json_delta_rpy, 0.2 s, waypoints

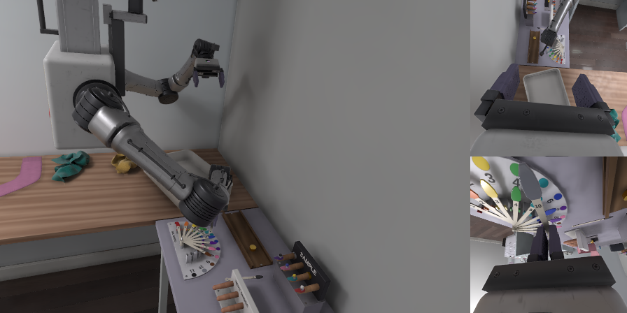R 397 -275 889, -20 -44 -88, 91 -41 0, 7. L 453 84 1306, -4 -80 -60, -100 8 -4, 94. Base. Camera 49 -1103 1614, 39 81 -45, 92 -36 14

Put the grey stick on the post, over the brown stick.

{"right": {"position": {"x": -19.6, "y": -9.8, "z": 2.1}, "rotation": {"roll": 0.5, "pitch": -0.5, "yaw": -25.5}, "grip": 0.00}, "left": {"position": {"x": 0.2, "y": -0.1, "z": -0.1}}}
